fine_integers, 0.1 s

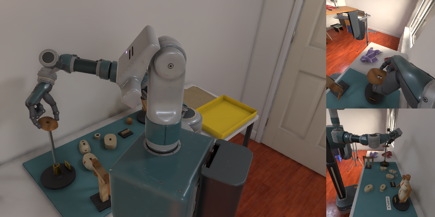R 560 -148 293, -44 11 -89, 30 95 -3, 33, tips 16 14 125, 15 79 125, 6 45 63, -10 43 56, -22 42 51. Base. Camera -131 436 891, 33 -78 -54, -90 -42 5
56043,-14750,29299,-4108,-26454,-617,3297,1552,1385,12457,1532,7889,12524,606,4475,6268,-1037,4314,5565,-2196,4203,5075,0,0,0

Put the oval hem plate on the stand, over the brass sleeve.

56080,-14706,28937,-4107,-26467,-626,1761,1682,2983,12254,1645,6500,12333,607,4426,6293,-1012,4261,5579,-2131,4113,5142,-5,-20,2
